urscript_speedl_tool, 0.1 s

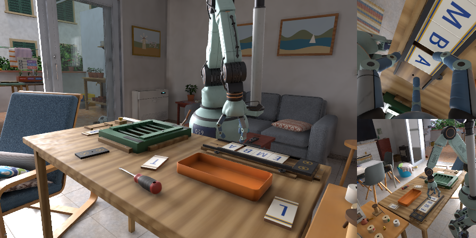R 235 251 889, 12 98 14, -65 19 -73, 76, tips 0 -45 147, 40 23 146, -39 22 147. Base. Camera 319, 1 21 98, 100 -3 0

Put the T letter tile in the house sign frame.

speedl(in_tool([-0.007, 0.010, -0.016, 0.00, 0.00, 0.00]), a=5)
rq_move(121)
set_thumb([0.000, 0.000, 0.000])
set_index([0.000, 0.000, 0.000])
set_middle([0.000, 0.000, 0.000])
set_base([0.000, 0.000, 0.00])
